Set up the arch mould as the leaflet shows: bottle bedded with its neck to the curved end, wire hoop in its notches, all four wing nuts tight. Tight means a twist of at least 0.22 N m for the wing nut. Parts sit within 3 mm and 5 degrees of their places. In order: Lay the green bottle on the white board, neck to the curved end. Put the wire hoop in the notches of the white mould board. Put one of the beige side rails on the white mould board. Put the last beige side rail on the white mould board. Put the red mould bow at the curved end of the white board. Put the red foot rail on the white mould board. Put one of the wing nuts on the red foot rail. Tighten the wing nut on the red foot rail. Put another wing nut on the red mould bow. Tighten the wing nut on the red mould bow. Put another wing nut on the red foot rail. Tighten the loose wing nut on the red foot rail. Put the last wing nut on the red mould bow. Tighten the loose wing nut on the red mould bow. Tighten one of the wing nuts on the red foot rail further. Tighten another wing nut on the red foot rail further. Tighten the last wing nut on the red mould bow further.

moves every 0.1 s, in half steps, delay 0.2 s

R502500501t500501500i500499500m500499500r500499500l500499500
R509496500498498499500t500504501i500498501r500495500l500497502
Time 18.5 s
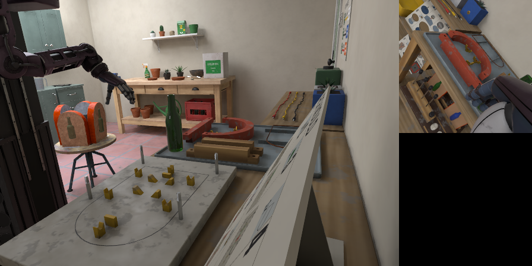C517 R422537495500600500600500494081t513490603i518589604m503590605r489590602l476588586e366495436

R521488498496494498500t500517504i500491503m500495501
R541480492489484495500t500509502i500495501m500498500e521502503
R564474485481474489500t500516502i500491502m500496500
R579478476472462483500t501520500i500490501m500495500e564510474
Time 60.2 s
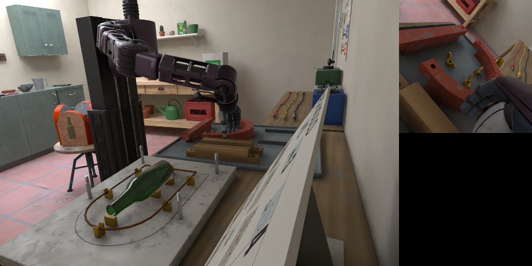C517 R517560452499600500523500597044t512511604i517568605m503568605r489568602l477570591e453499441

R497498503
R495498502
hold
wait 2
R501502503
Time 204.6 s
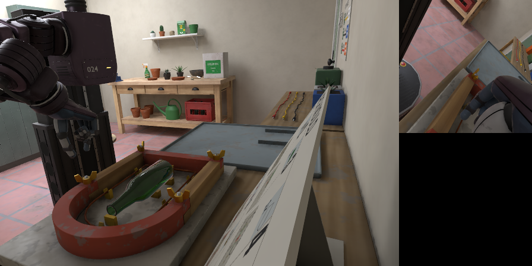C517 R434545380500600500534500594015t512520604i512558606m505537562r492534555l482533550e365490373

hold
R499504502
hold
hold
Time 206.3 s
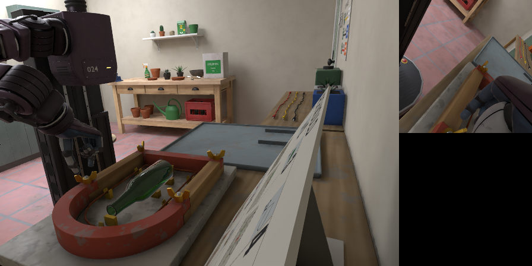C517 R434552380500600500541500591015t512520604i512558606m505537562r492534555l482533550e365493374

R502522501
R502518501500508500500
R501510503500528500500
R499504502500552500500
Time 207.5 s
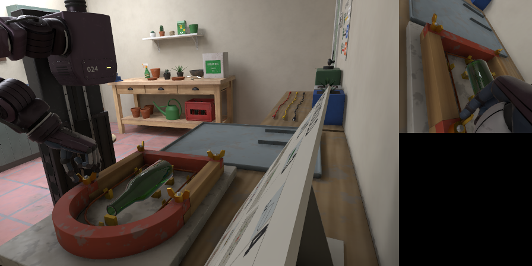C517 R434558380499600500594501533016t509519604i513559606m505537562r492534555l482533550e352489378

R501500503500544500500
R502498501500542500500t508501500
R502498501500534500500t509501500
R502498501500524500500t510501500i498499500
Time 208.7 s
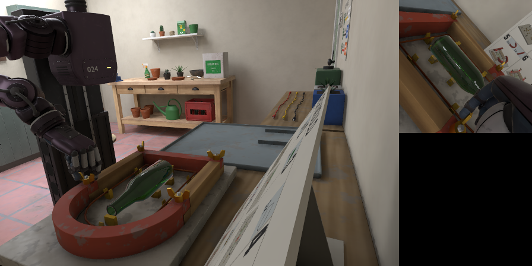C517 R434558380500600500597500477012t505523603i515559605m505537559r492534552l482533548e349488379

R500498500497516501500t508501501i498499500
R500498500497516501500m500500502r500501501l500500501
R500498500500516500500t508504500i498496499m500500501
R500498500500516500500t508503500
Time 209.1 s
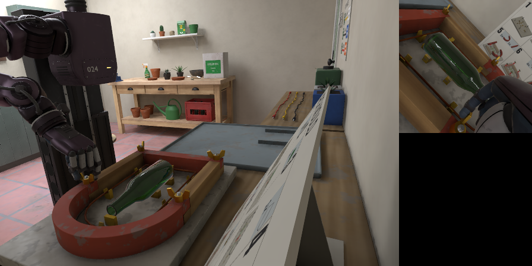C517 R434558380500600501595500469013t505522603i515559605m505537557r492534551l482534546e350489379

R500498500500516500500i498497499
R500498500498516499500
R499500502500498500500t509502501i498498500m500500501
hold
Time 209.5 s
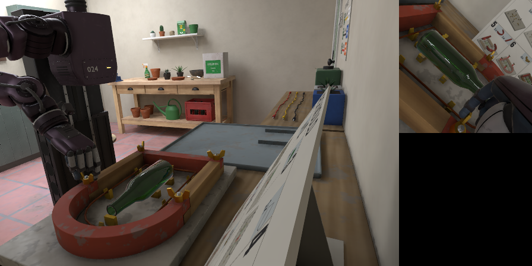C517 R434558380500600501592500461013t504523603i515559605m505537558r492535552l482533547e350489379

Rr500500501
Rt508500500m500500501l500500501
hold
R502500501500498500500
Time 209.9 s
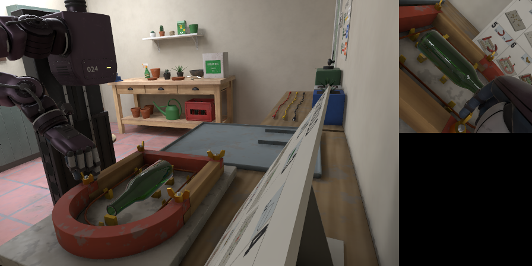C517 R434558380500600501593500462013t504523603i515559606m505537559r492535553l482533547e350489379

R502498501500488500500t508498501i498499499m500500501r500499501
R499498502499474502500t508496502i498503500m500500502r500500502l500500501
R499496502499454502500t508495502i499504500m500500503
R499488502500444500500t507494501i498504500r500500502l500500501
R504470502501450498500t507495501i499503500
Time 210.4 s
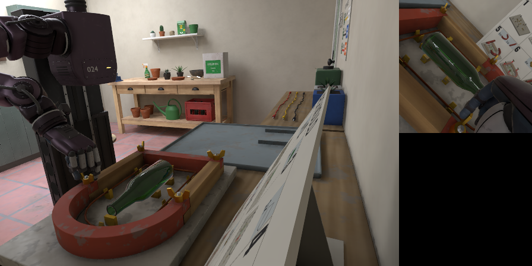C517 R434558380500600501595500470014t506521603i514559605m505537560r492534554l482533548e350489379

R511448505499460497500t505497500l501500501
R523426512498460499500t502499500
R535412520500450500500t499501500
R547414532499434502500
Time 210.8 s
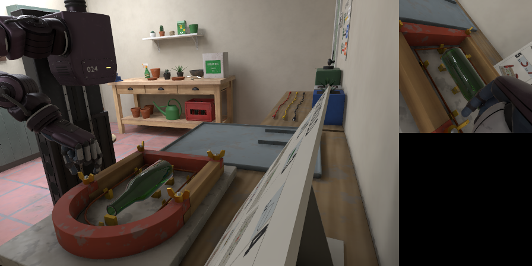C517 R434553380500600501600500502022t514515605i513563606m505537562r492534556l482533549e349486379

R554424541500422500500
R555446553500416500500
R551464558502414501500
R547478562499414502500e599522480
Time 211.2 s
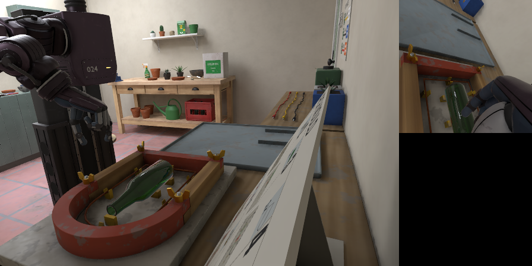C517 R442537385500600500591500541021t513516605i513563606m505537562r492534556l482533550e356488376

R542488567500416500500e605508486
R534498572500418500500e601490490
R526506579500416500500e595478494
R519516581500416500500e598472500
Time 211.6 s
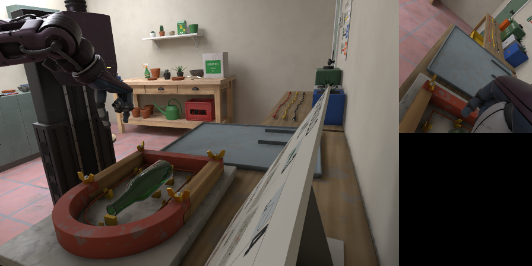C517 R451532397500600500554500584021t513516605i513563606m505537562r492534556l482533550e375492372

R515528583500416500500e598474506
R507548582500420500500e601478514
R501566577500426500500e592484519
R496574562500442500500e578494522
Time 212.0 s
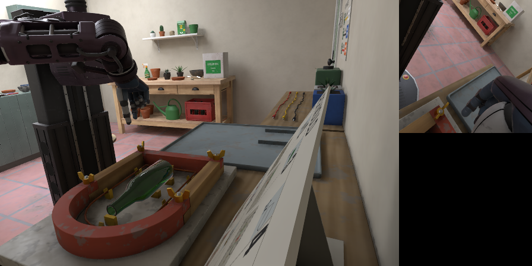C517 R455534412500600500501500600021t513516605i513563606m505537562r492534556l482533550e395488372

R493568545500458500500e559500520
R494552528500476500500e537504514
R496530514500488500500e518502508
Re505500502
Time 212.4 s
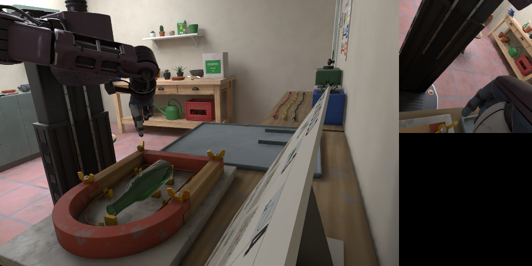C517 R455548424499600500461500592021t513516605i513563606m505537562r492534556l482533550e411486376

hold
hold
hold
R498504504t500503500i500497500
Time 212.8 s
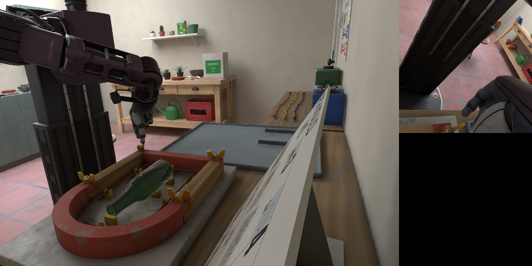C517 R454552425499600500456500590021t513516605i513563606m505537562r492534556l482533550e413486377

R497512503499498497500t500506499i501495499
R496522505499496497500t501517496i502484496m500500498r500500498l500500499
R497526503t500506499i500494499m500500499r500500499l500499500
R498524504500498500500t501513497i501488497m500500498r500500498l500500499
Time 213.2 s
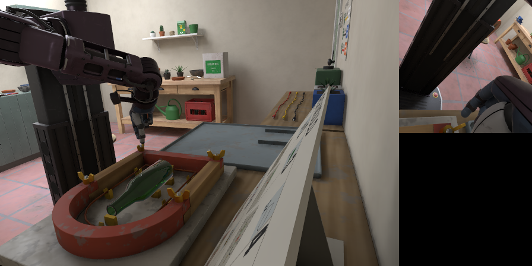C517 R454553425500600500456500590018t513518605i513561605m505537562r492534556l482533550e413487377

R499518502500504500500t499492502i498507502m500500501r500500501l500500501
R499510502500526500500t500490502i499507502e484498493
R499504502500552500500t500487502
R499500502500570500500
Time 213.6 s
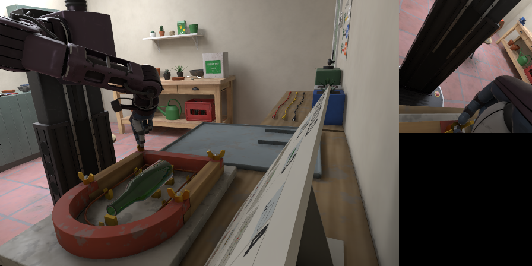C517 R454557426501600500456501590005t512527603i513553604m505536561r492534555l482533550e412489377

R498498504500572500500t500499500
R498500504501570498500t500502500
R501500503501566498500t502503500e451490487
R501498503501560498500t504504500i499500500
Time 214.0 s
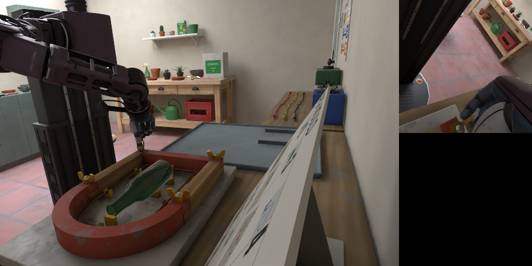C517 R454558425500600499493501600018t511517605i513559606m505537562r492534556l482533550e405488374

R501498503500554500500t505504500
R501500503500550500500t506505500e475482493
R501500503500546500500t507505500
R501500503500544500500t509505499i498500499
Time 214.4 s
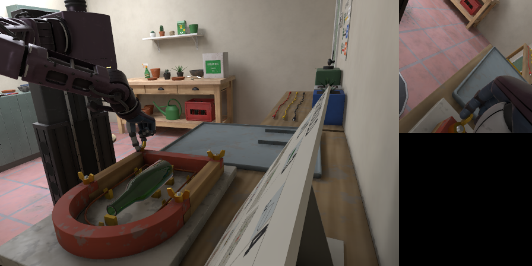C517 R454558426500600499536501593017t508518605i514559606m505537562r492534556l482533550e396486372

R501500503500544500500t510506499
R499500502500544500500t511506499i497500499
R499498502503544499500t509505500i498500500
R501498503503544499500t507510499i499493499m500500499r500500499l500500499
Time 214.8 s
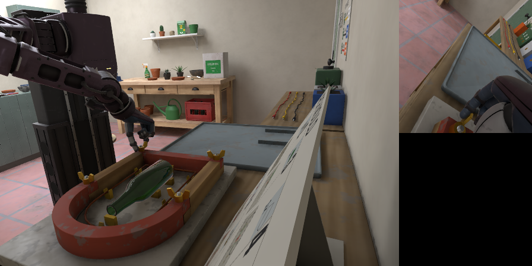C517 R454558426500600499561501579017t507518604i514559605m505537562r492534556l482533550e393484371

R502498501500544500500t508517497i501486497m500500497r500500497l500500498
R502498501498544499500t509521495i501481494
R502498501498542499500t511518496i501484495m500500497l501500498
R501498498500542500500t511511499i499489497m500500497r500500498l501501498
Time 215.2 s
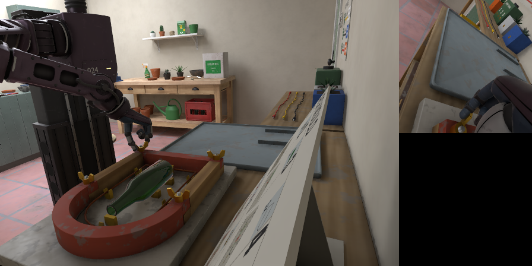C517 R454558426500600500577500563015t503519603i515558605m505537561r492534554l482533549e390488371

R499498497500542500500t512504501i498493498r500500498
R499498497500542500500t513501502i497496499m500500497r500500498l500500498
R501500498498540499500t514499502i497497499r500500498l500500498
R502498496498540499500t514500502i497496499r500501498
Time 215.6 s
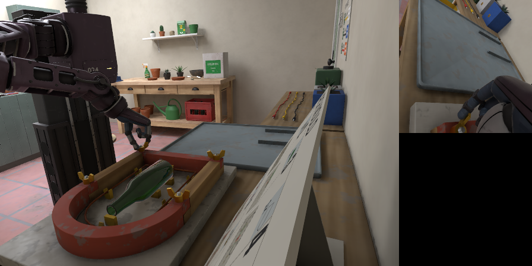C517 R454558426500600500591500542008t499526601i516556605m505537557r492534552l483534547e386494372

R502498496500542500500t514499502i497497499m500500501r499501500
R499500497500542500500t515497503i497499500m500500502l500500501
R499500497500542500500t515498503m500500503r500500502l500500502e510520507
R499500497498542499500m500500503r500500502
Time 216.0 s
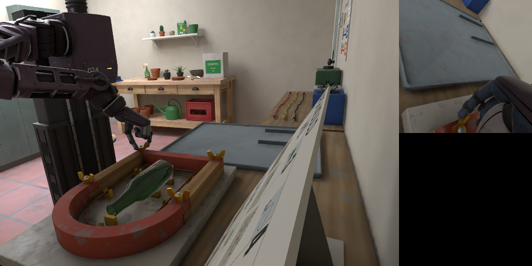C517 R454558426501600500598499519008t498525601i516556605m505537555r492535550l482534545e386499373

R499500497500540500500i496499499r500499502l500500502
R497500497499530502500m500500502r500499502
Rl500499502
Ri495500499
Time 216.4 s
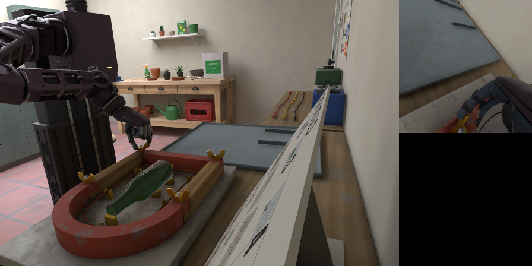C517 R454557426501600500600499496007t495526601i517556606m505537559r492534552l482534547e388503374

Rt518496504m500500501r500500501
hold
R500500500500500500500
hold
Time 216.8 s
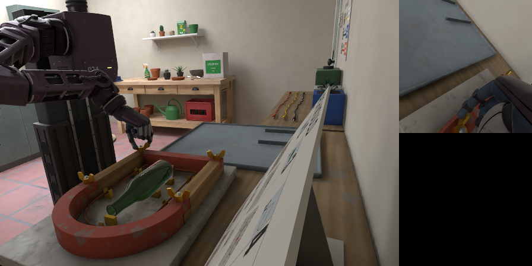C517 R454558427501600500600499491007t494527601i517557605m505537560r492534554l482533549e389504375

hold
hold
R501500503500500500500
hold
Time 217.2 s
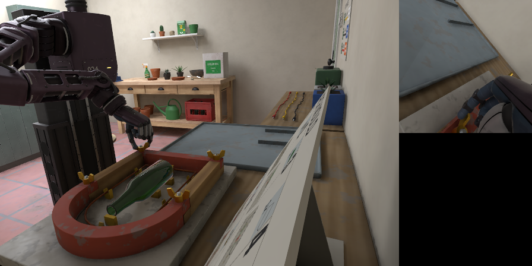C517 R454558427501600501600499494008t493525601i517556605m505537561r492534554l482533549e389503374

hold
hold
hold
R495498496497506501500t517498503i498502500m500500501
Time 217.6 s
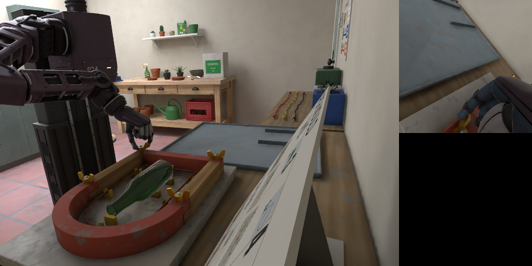C517 R455558427501600501600499496009t493524601i516555605m505537561r492534554l482533549e389503374

R495498491496496500500t517496503i498504500r500500501
R495498491496472500500t517493503i498506500m500500501l501500501
R495494496498450499500t515491503i498506500m500500501r500500501
R499480497500452500500t515490503i497506500
R508466497500464500500t516490502i496506500
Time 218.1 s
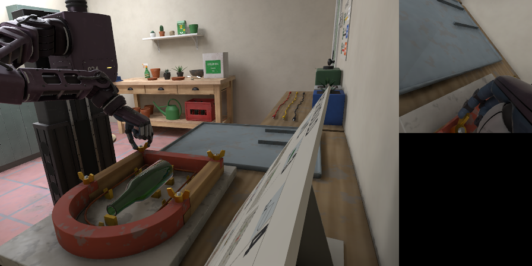C517 R454558426500600500600500504010t498525601i516557605m505537562r492534555l482533549e388501374

R533460486500474500500t515492501
R561462470498478499500t515496501i496503500e532450492
R592476456500476500500t502501500i499499500e560448498
R617486443500472500500t496503500e581452505
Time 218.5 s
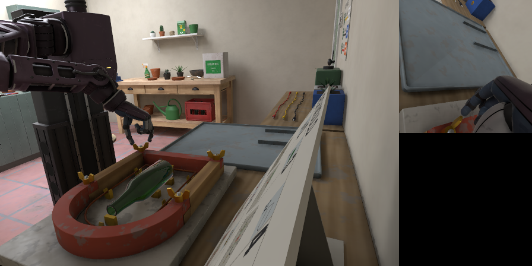C517 R456553425500600500595500531024t514514604i513564605m505536562r492534555l483533550e387493372

R631492436500470500500t494503500e592470515
R635492433498468499500t496502500
R631494436498468499500
R623500441500470500500
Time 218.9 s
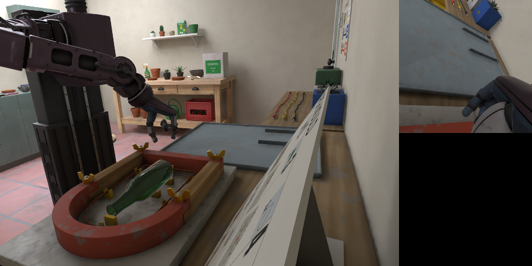C517 R480549413499600500587501550022t514515604i512563605m505536562r492534555l483533550e406485374

R597506454501476498500
R572512466501482498500
R539514482498488499500
R518514493
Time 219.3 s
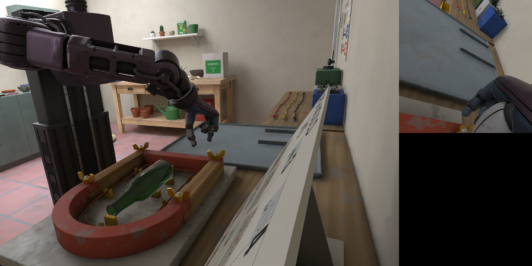C517 R500549403499600500577500564021t513516604i512563605m505536562r492534555l483533550e420490381

hold
hold
hold
hold
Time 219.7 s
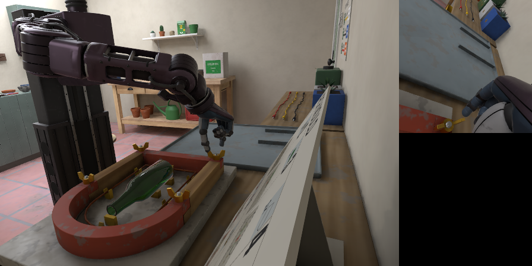C517 R506552400500600500574500568021t513516604i512563605m505536562r492534555l483533550e426493385

hold
R498500504
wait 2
R499502506500502500500t500503500i501497500
R500504509500504500500t501514497i502486497m500500498r500500499l500500499
R502508514503508499500t500503500i500496500m500501500r500500501l499500500
R503512517503508499500t501515496i502485496m500500499r500500499l500500499
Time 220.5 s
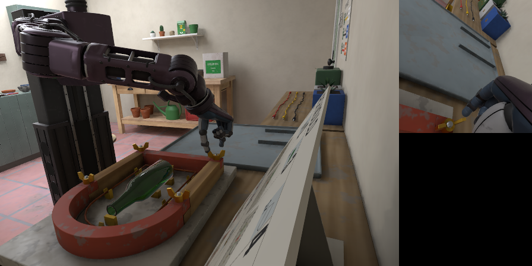C517 R505552400500600499574501567021t513516604i512563605m505536562r492534555l483533550e426494385

R501518513500506500500t499496501i499504501m500500501r500500501l500500501
R500520509i499504501
R500518504500502500500
R499514502500506500500t500496501
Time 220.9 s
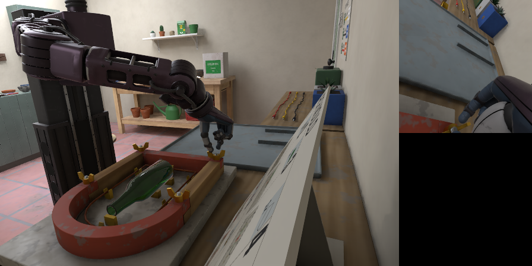C517 R506555402500600500577500564003t513528602i514551603m505537561r492534555l482533549e425495385

R499508502500528500500e493482490
R499502502498552499500e486460483
R499498502498568499500
R498498504500570500500e495450491
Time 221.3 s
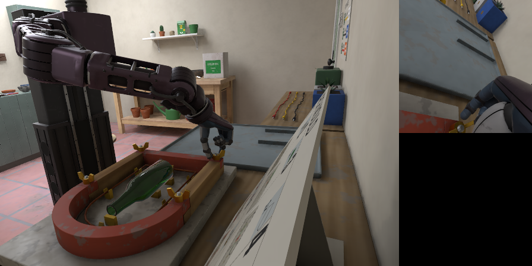C517 R506558403500600500581500559015t512520604i513558605m505537562r492534556l482533550e425495385

R498498505502568501500e502474496
R500498504503564499500
R501498503501562498500t504502500
R503496499498558499500
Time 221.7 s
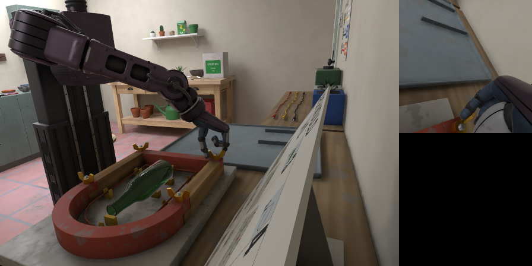C517 R506558403499600500598501519017t509519604i513559605m505537562r492534556l482533550e424487383

R502498495498552499500t502508499i500495499r500500499l500500499
R501498492500548500500t501511498i500491498m500500497r500500497l501500498
R498498490500546500500t500499500i499501500m500500501r500501500l501500500
R495498491500546500500m500500501r500500501l500500501
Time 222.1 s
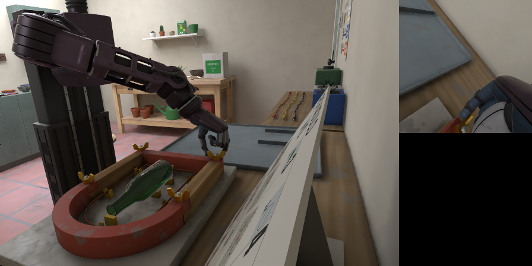C517 R506558404500600500598500482014t513521604i514558605m505537562r492534556l482533550e425489383

R495498491498546499500t499494501i497504501l500500501
R495498491497546501500e518504514
R496500489499546502500i496503500e519498515
R494500489499544502500e523494517
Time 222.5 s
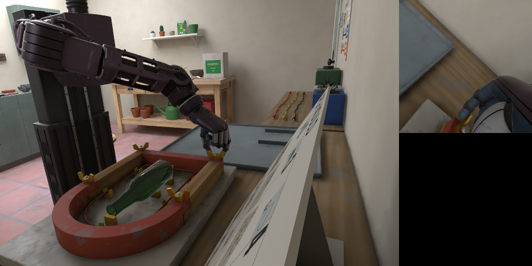C517 R506558405501600501589500455014t513521604i516557605m505537562r492534556l482533550e427491385

R493500486499536502500i495503500e515494511
R491500485497526501500i495503500
R489500484497520501500
R488500484499518502500i494503499
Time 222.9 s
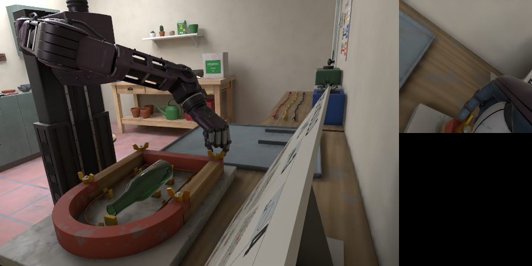C517 R507557405500600501576500434015t513520604i515558606m505537562r492534556l482533550e432491389

R488500484499518502500
R488500484499518502500i494503499
R487500485499518502500i493503499
R487500485499518502500e506496505
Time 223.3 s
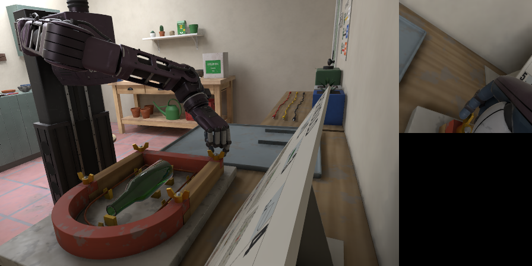C517 R507558405501600500569500427015t513520604i514558605m505537562r492534556l482533550e433491390

R487500485499518502500e508492506
R485500485499518502500e508492506
R486500487499518502500i494501500e506492505
R495498498500498500500e500502500
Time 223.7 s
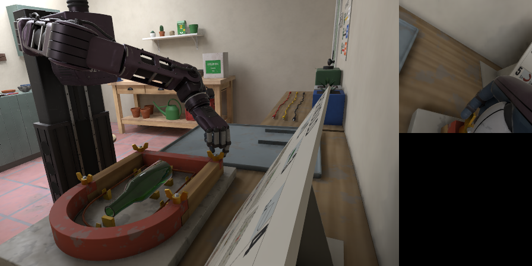C517 R508558405501600501563500422016t513520604i513559605m505537562r492534556l482533550e435491391

hold
hold
hold
Ri496499499
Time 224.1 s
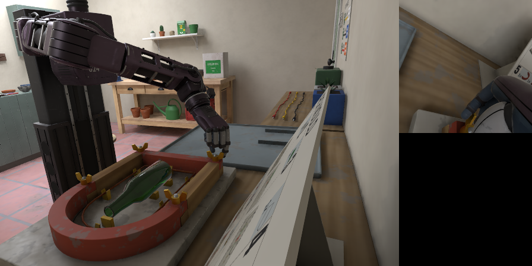C517 R507557405501600501563500422016t513520604i512560606m505537562r492534556l482533550e435490392

R499498502500500500500
hold
hold
Ri497499499
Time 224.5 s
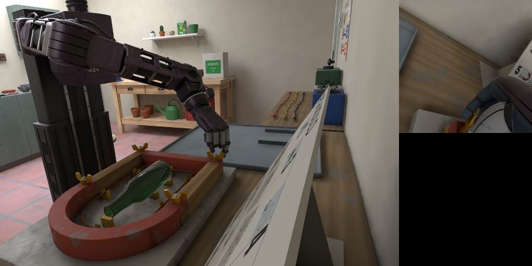C517 R508557405501600501563500423016t513520604i512560606m505537562r492534556l482533550e435491392

hold
R497500501t500496500i496503499
R497500501500494500500i496504499
R496498498500482500500t500497500i496504499
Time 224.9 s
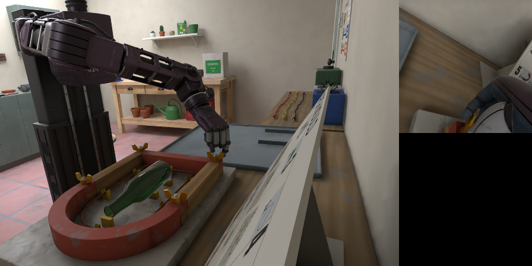C517 R508557405501600501563500423016t513520604i512559605m505537562r492534556l482533550e435491392

R496498498499462502500i497504500
R498494499498448499500i497504500
R499484502498448499500
R499472502500456500500i500499500e477470479
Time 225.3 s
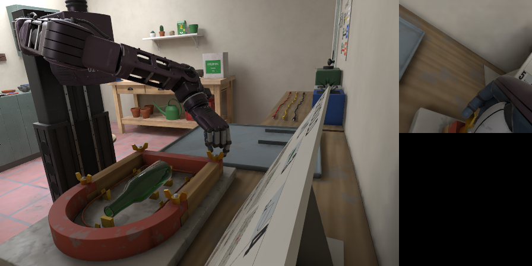C517 R507557405501600501572500431021t512516604i512562605m505537562r492534556l482533550e433490390

R498462499500464500500i501498500
R497462497500464500500
R494470493500452500500
R493482490499440502500
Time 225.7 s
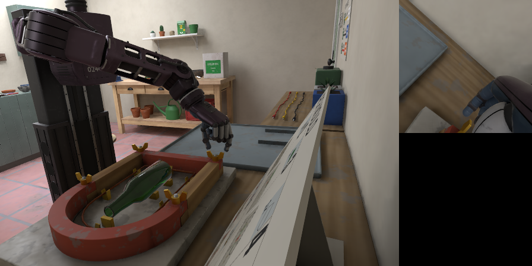C517 R507553404501600501590500456022t512516604i511564605m505537562r492534556l482533550e428486386

R492492488499434502500
R494498489499436502500
R497504492500448500500e494492495
R498508495499462497500
